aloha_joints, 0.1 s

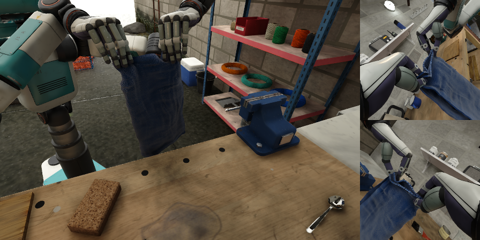R joints 94 22 -57 120 19 -108 63, 577 -24 423, 64 -3 -77, 77 -3 64, 0, tips 17 39 123, 21 54 121, 4 51 124, -12 48 120, -28 50 106. L joints 93 28 -40 68 110 -80 -51, 638 63 420, 23 -47 -85, 3 88 -48, 0, tips 18 -40 123, 22 -54 121, 3 -47 123, -13 -47 119, -28 -50 106. Torso joints 275. Camera 915 -320 566, -43 69 -58, 84 55 2
[1.626, 0.485, -0.704, 1.182, 1.923, -1.397, -0.897, 0.00, 0.018, -0.040, 0.123, 0.022, -0.054, 0.121, 0.003, -0.047, 0.123, -0.013, -0.047, 0.119, -0.028, -0.050, 0.106, 1.645, 0.388, -0.986, 2.095, 0.336, -1.879, 1.097, 0.00, 0.017, 0.039, 0.123, 0.021, 0.054, 0.121, 0.004, 0.051, 0.124, -0.012, 0.048, 0.120, -0.028, 0.050, 0.106, 0.275]

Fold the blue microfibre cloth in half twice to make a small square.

[1.628, 0.486, -0.706, 1.180, 1.919, -1.397, -0.897, 0.00, 0.021, -0.079, 0.098, 0.018, -0.030, 0.109, 0.006, -0.035, 0.116, -0.013, -0.048, 0.119, -0.028, -0.049, 0.107, 1.642, 0.393, -0.983, 2.097, 0.335, -1.876, 1.098, 0.00, 0.022, 0.078, 0.098, 0.019, 0.031, 0.110, 0.005, 0.039, 0.117, -0.012, 0.048, 0.120, -0.028, 0.050, 0.106, 0.275]
